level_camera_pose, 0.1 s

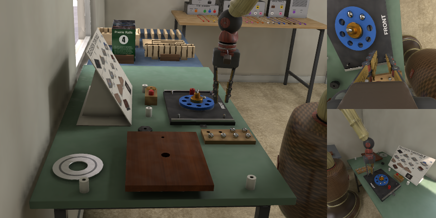R 236 488 1315, 0 100 1, 100 0 -7, 28. Base. Camera 577, 2 38 92, 100 -4 0
R559622579500600501600500493028 B500500500

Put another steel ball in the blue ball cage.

R562624564499600501600501501028
